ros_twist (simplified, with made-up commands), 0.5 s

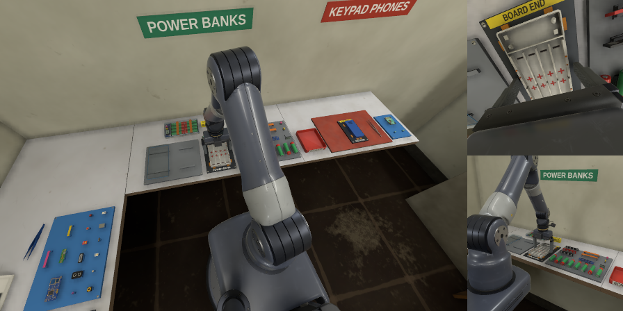R 529 42 805, 0 0 -100, -11 -99 0, 110. Base. Camera 9 132 1526, 53 -17 -83, -31 -95 0

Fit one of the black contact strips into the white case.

twist: {linear: {x: 0.001, y: -0.022, z: 0.057}, angular: {x: 0.00, y: 0.00, z: 0.22}}
gripper: {position: 0.110}
cmd_vel: {linear: {x: 0.000, y: 0.000}, angular: {z: 0.000}}
